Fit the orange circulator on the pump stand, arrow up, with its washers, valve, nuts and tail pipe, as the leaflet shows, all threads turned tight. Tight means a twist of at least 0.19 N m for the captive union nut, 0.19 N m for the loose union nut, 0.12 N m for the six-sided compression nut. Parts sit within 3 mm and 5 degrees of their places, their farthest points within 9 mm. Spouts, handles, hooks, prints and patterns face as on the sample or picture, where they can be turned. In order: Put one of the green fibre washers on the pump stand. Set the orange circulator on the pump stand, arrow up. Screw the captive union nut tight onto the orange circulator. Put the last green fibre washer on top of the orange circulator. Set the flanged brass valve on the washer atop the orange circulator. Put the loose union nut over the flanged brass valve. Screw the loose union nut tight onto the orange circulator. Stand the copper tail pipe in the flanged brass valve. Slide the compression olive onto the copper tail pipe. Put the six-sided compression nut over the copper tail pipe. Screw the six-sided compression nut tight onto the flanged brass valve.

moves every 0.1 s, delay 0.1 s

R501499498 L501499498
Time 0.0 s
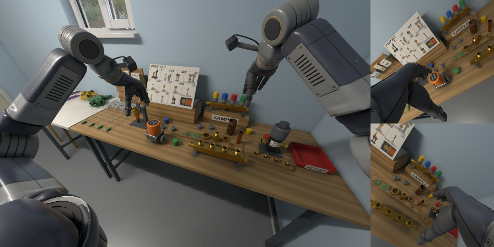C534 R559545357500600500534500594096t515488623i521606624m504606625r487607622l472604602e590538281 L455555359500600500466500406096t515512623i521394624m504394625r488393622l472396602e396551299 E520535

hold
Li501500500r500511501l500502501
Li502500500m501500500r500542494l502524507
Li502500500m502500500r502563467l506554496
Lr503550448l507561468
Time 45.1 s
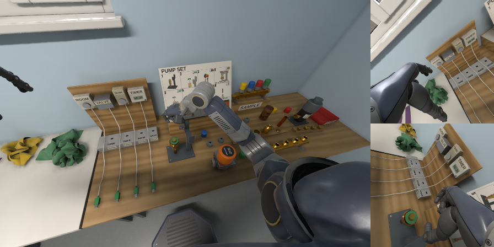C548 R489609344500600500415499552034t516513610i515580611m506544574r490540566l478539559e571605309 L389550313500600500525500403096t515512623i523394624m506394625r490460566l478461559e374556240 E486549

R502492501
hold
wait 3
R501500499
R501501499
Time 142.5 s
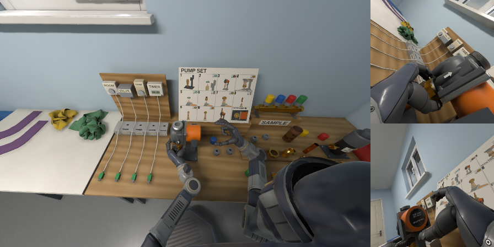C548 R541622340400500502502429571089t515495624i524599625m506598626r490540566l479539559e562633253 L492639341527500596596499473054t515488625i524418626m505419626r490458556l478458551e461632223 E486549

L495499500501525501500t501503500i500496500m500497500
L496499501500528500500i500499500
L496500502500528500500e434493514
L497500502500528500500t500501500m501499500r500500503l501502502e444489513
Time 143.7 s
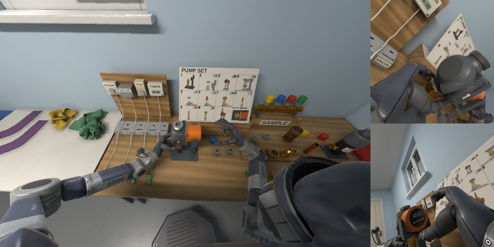C548 R541622340400500502502429571089t515495624i524599625m506598626r490540566l479539559e563633253 L493639341600500509509500400060t515491625i524416626m506416626r490460565l478460558e398600266 E486549

L500498504500527500500r500500501e524476538
L500498503500523500500t500499500e523494523
L500499501499517500500l501500501
L500500499499509500500
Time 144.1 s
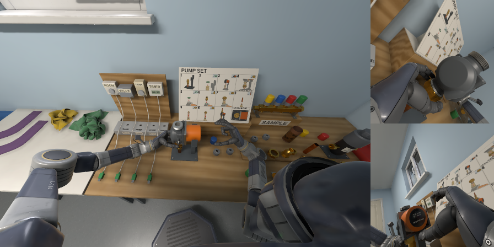C548 R541622340400500502502429571089t515495624i524599625m506598626r490540566l479539559e562633253 L492639341596500471471500404060t515491625i524416626m506416626r490460566l478460559e406588283 E486549

hold
hold
L499499499
Lt500497500i500503500m500505500e500504498
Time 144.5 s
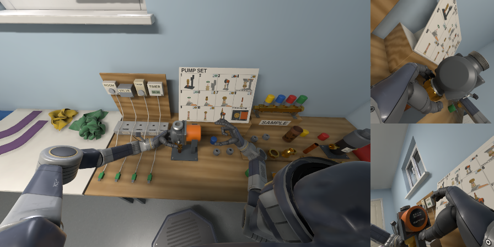C548 R541622340400500502502429571089t515495624i524599625m506598626r490540566l479539559e562633253 L493639341594500467467500406060t515490625i524416626m506416626r490460566l479460560e409588286 E486549

Lt500496500i500504500
Li500504500m500505500e499505497
L500499499501498500500t500496500i500505500m500500499
L499499498501495500500t501492499i499503499m500505498r500500499l500500499e492506491
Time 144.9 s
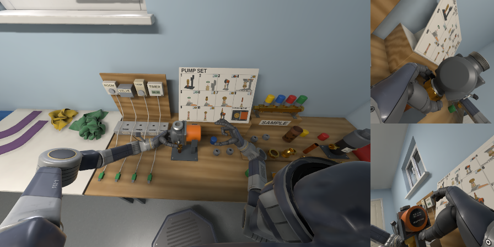C548 R541622340400500502502429571089t515495624i524599625m506598626r490540566l479539559e562633253 L492639341594500467467500406054t515488625i524419626m506419626r490460566l479460560e409589284 E486549

L499499497500491500500t501482498i499507499m500509498r500500497l500500497
L499499496500485500500t502474495i499512498m500513497
L499499495500478500500r500500497l501500497
L499500494500472499500t502473494i499514498m500515497r500500497l501500498
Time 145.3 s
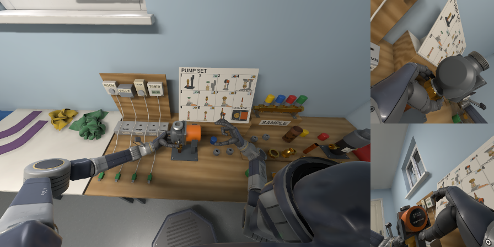C548 R541622340400500502502429571089t515495624i524599625m506598626r490540566l479539559e562633253 L492639341599500485485500401051t515486624i524420625m506420625r490460563l479460557e403593278 E486549

L500500493500470500500r500500497l501500498
L500499494500470500500t501474495r500500497l500500498e520562423
L500499494500471500500r500500497l500500498e541560424
L501500494500472500500e559551430
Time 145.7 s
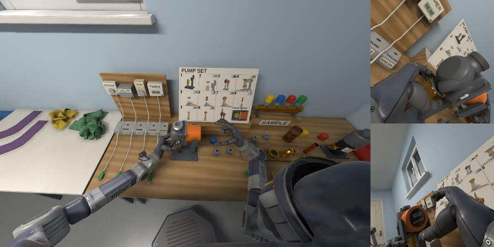C548 R541622340400500502502429571089t515495624i524599625m506598626r490540566l479539559e563633253 L492639341595499530530500405051t515486624i524420625m506420625r491460560l479460554e402615249 E486549

L501500494501474500500r500499498l500499498e567537442
L502499495501475500500e559521462
L503497496501475500500e541511485
L503498496500472501500r499499499l500499499e532507500
